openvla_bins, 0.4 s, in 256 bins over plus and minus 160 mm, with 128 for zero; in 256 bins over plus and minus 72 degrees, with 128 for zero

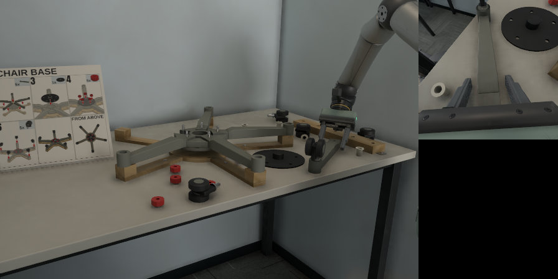R 392 15 1301, -35 86 -39, -88 -15 46, 60. Camera 427, 1 -95 -30

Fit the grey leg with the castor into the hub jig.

127 133 128 128 128 128 140
